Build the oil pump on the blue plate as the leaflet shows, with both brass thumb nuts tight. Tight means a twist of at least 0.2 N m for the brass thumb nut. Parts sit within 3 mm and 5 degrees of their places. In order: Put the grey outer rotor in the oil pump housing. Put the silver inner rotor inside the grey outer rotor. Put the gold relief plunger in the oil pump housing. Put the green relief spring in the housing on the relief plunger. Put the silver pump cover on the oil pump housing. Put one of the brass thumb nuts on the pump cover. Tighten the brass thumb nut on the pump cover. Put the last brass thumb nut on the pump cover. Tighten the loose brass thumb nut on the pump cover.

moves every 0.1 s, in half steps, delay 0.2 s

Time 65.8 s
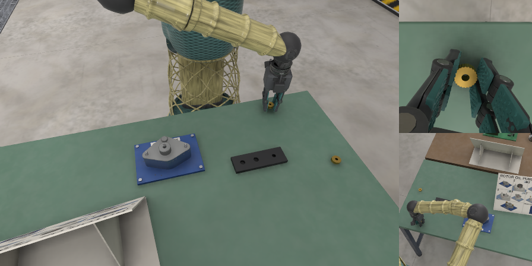C551 R563659416500600501600500494024e454551400

R465442479500494500500
R451444471501492502500
R439450461501490502500
R430456455500490500500
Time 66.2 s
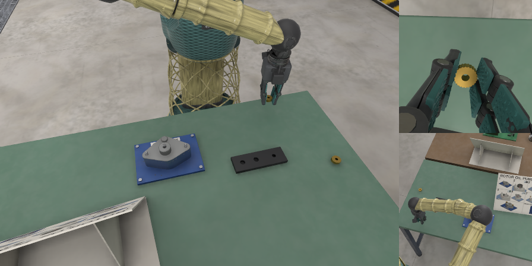C551 R557648413500600500600500498024e447546402

R423464454500490500500
R422468450499490503500
R419474449499490503500
R420476450501490502500
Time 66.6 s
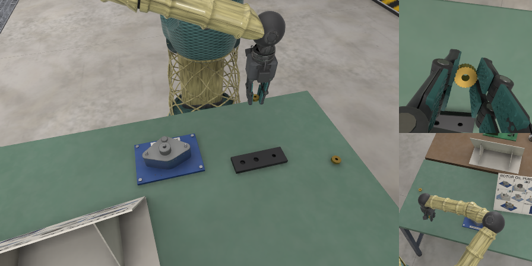C551 R542639403500600501600500505024e429544405

R418478451500490500500
R419480449498490501500
R417482447499490503500
R416484446499488503500
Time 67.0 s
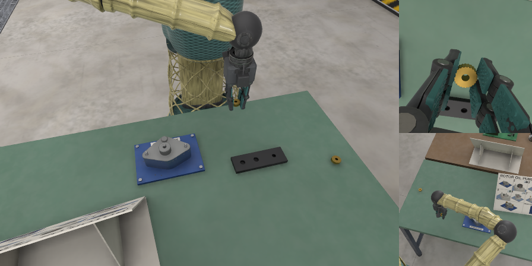C551 R524634392500600500599499513024e411545409

R416488446500488500500
R414490446500490500500
R417492447499490503500
R417494447499490503500
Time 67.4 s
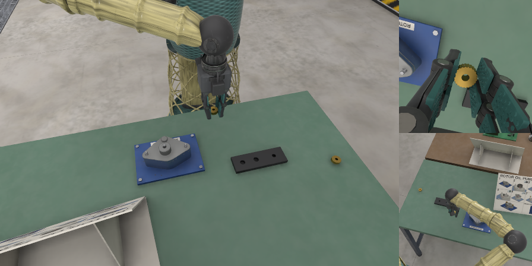C551 R506631380500600501598499522024e395548414

R417496447499490503500
R415500448498490501500
R417504447498490501500
R417508447500490500500
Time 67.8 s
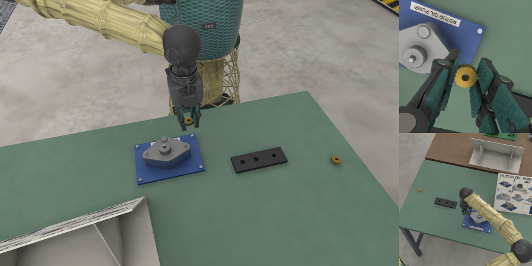C551 R488630368500600500596500529024e382551420

R419514449501490502500
R425522453499490503500e467530514
R438530459498490501500
R450538467498492501500
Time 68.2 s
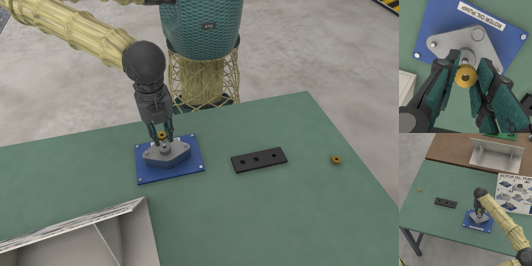C551 R470633357500600501593500537024e372556425

R466540478
R483532487498498501500
R494522496
R498512501
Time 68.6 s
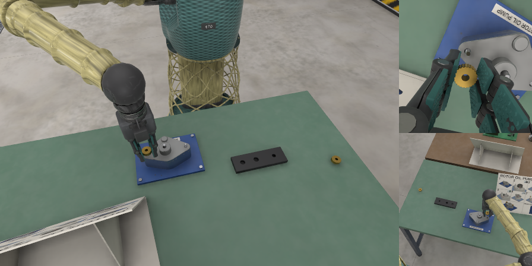C551 R460641350500600500591500541024e368563426

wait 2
R503498501
hold
R504498500
R501498504
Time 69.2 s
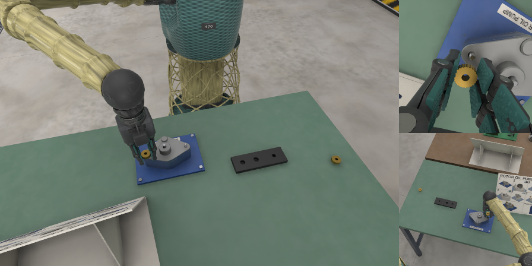C551 R459643350500600499591500541024e367564426

R499500509
R497500516
R496500518
R495500517
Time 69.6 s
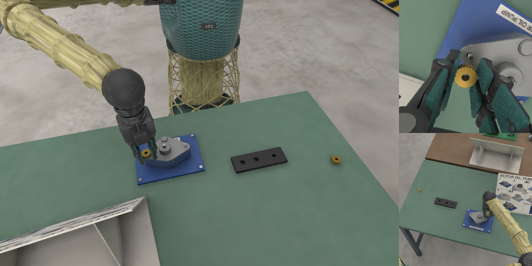C551 R459643351500600499591500541024e367564426

R497502514
R497506510
R498508505
R500508500
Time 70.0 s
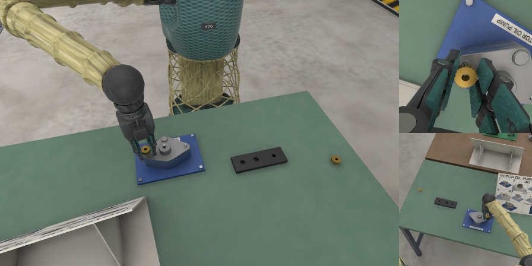C551 R458644354500600499591500542024e365564428

R502508499
R502508499
R501506502
hold
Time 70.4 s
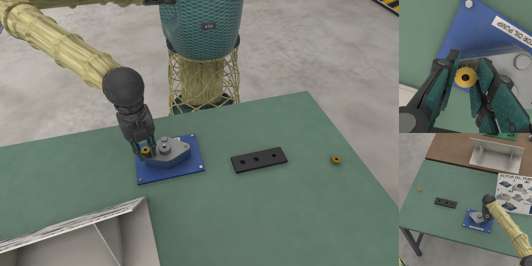C551 R458646355500600500591500541024e364565428

hold
R502500499500524500500
R502500499500552500500
R502500499500574500500
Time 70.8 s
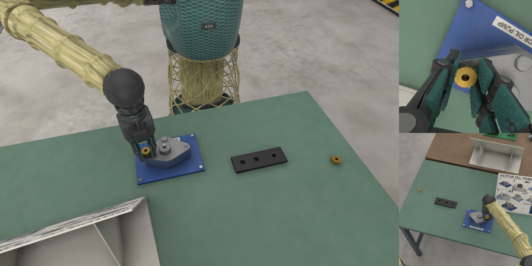C551 R458646355500600499591500541024e364565428

R504500500499590498500
R504500499499600498500
R506500498501602497500e506492498
R506500498500602496500
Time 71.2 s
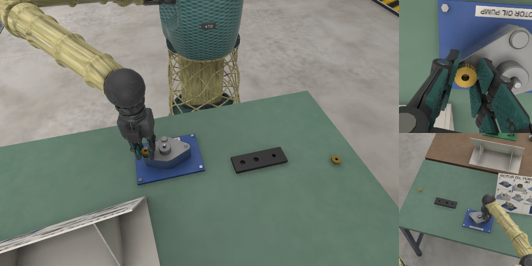C551 R458646355499600499600501491024e365562428

R506500498499604496500
R506500498499606498500
R505500496499606498500
R505500496499606496500
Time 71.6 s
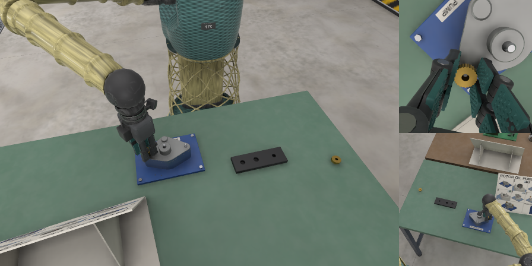C551 R458646355499600500565501424024e367560428

R505500496499606496500e504488500
R504500494497606497500
R504500494497606499500
R504500494499606498500
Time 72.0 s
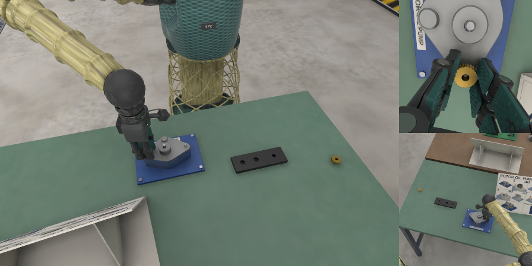C551 R458646355499600501491500400024e368556428

R504500494497606497500
R504498494497606497500
R502498495499606498500
R502498495499606498500e510480503
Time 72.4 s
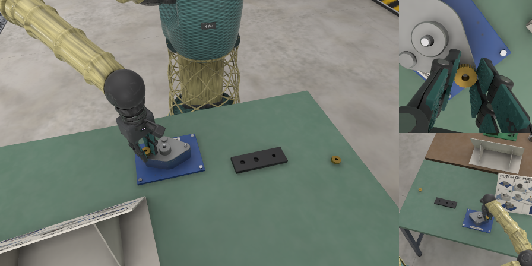C551 R458646355499600500423500436024e370552429

R501498496497606499500
R501498496497606499500
R501498496499606498500
R501498496499606498500
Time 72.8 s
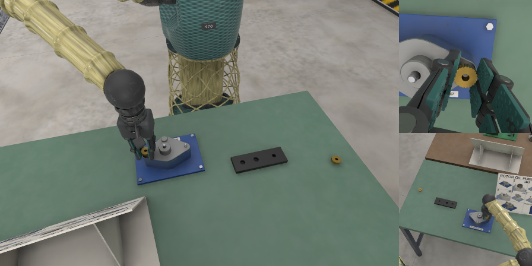C551 R458646355499600500401499510024e372547429

R499498498497606499500e512476504
R499498498497606499500
R499498498497606499500
R500498500497594499500
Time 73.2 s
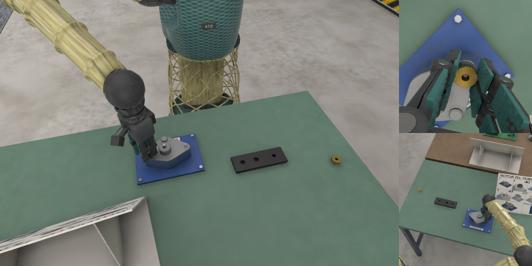C551 R458646355499600500437499578024e376541430

R502498499499574498500
R500498500499548498500
hold
hold
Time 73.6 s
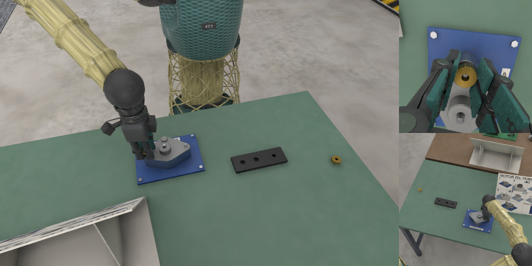C551 R458646355500600500501500600024e379536430

R502498499498500501514
R502498499500500500510
R500500500500500500500
hold
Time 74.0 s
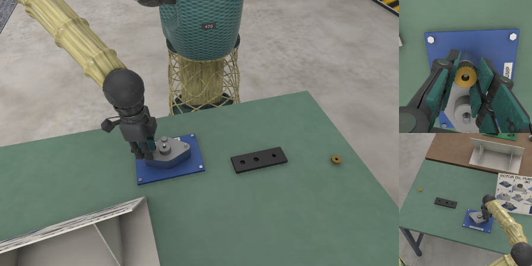C551 R458646355500600500510500599026e380535431

hold
R502494499500484500500
R504486499501460502504
R504482499499434503500
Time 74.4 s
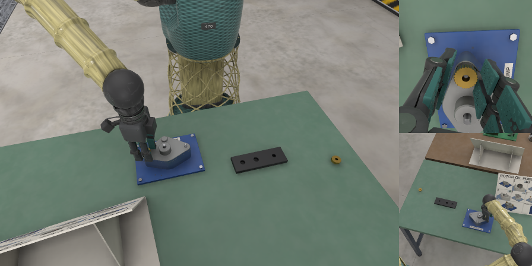C551 R457646355500600500510500599034e380535431

R503480501498410501500
R501484502500398500500
R500492500501396502500
R502500499499394503500
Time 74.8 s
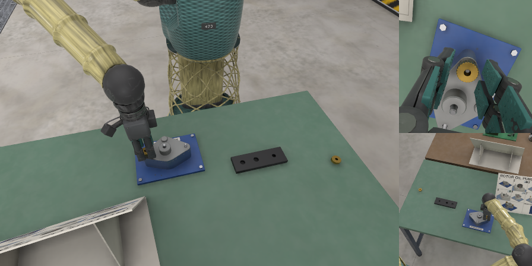C551 R458643354500600499464501593038e377537431

R500502500499394503500
R500498500501394502500e482532496
R501498502501394502500
R500502500501394502500
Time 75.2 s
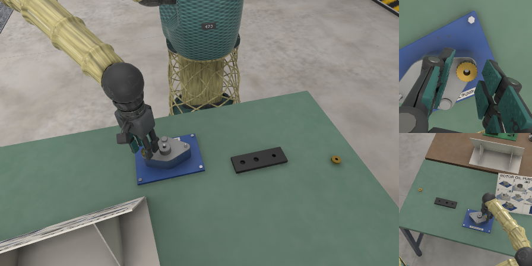C551 R458642354500600499408500539038e373543431

R501500502501394502500
R502498499498394501500
R500500500498396501500
R501502502501398502500
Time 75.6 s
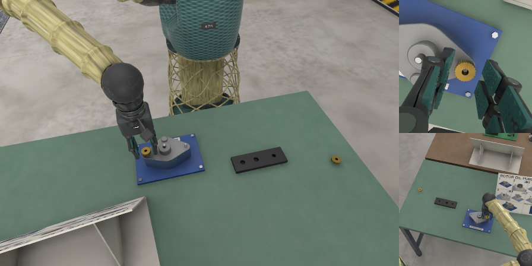C551 R458642355499600500408499461038e370549430

R502500499501398502500
R502498499501400502500e490524497
R501498502501400502500
R500500500500398500500
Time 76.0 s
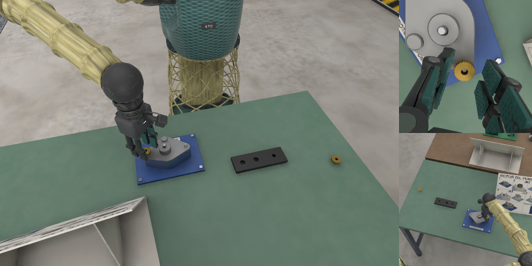C551 R458642354500600500462500408038e368553429

R500500500498398501500
R500500500499400503500
R501500502499400503500
R503500501501398502500
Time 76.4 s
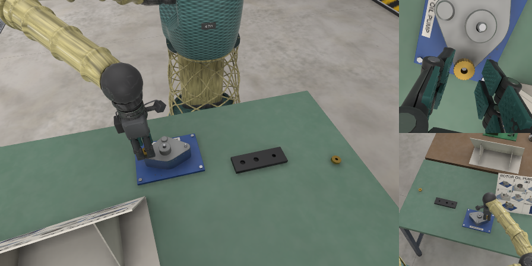C551 R458642354500600500536500407038e366558429

R502498499501398502500e495520498
R500500500501400502496
R500508500501400502500
R500514500499400503500
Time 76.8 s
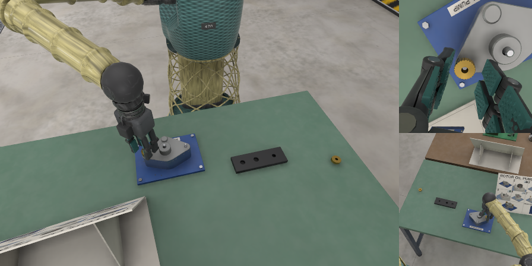C551 R458642354500600500591500458038e365561429

R501518502498414501500
R501518502500432500500
R500512500500458500500
R502504499500484500484
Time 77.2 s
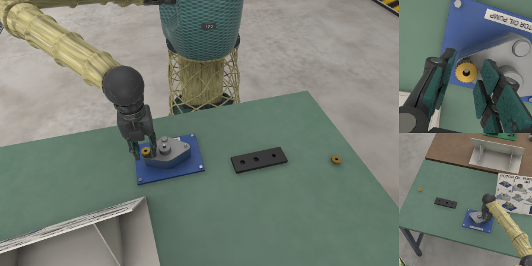C551 R458645354500600499596500528034e364565428

hold
hold
hold
R500498500500502500500
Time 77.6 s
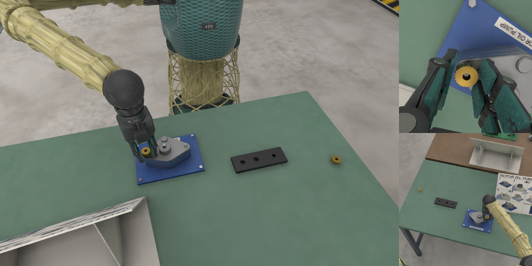C551 R458646355500600500589500545025e364566428

R500498500500520500493
R500498500500544500504
R500498500500570500500e502496499
R500498500500592500500
